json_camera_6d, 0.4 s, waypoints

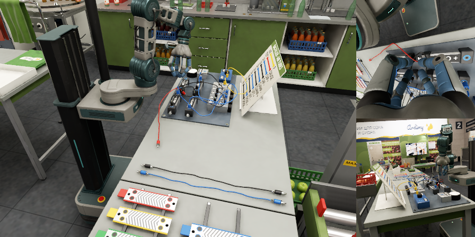R 2 -243 1358, -15 95 27, 93 5 35, 24, tips 0 -21 157, 21 0 157, 0 21 157, -22 0 157. Base. Camera 1584, -1 -81 -59
{"arm": {"position": [0.002, -0.243, 1.358], "rotation": [-0.324, -0.304, 0.896, 0.934, 0.050, 0.354], "gripper": 0.024, "thumb": [0.000, -0.021, 0.157], "index": [0.021, 0.000, 0.157], "middle": [0.000, 0.021, 0.157], "ring": [-0.022, 0.000, 0.157]}, "base": [0.000, 0.000, 0.000]}

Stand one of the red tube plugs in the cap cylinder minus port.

{"arm": {"position": [-0.056, -0.189, 1.318], "rotation": [0.067, -0.538, 0.840, 0.997, 0.075, -0.031], "gripper": 0.026, "thumb": [0.000, -0.022, 0.158], "index": [0.022, 0.000, 0.157], "middle": [0.000, 0.022, 0.158], "ring": [-0.023, 0.000, 0.157]}, "base": [0.000, 0.000, 0.000]}
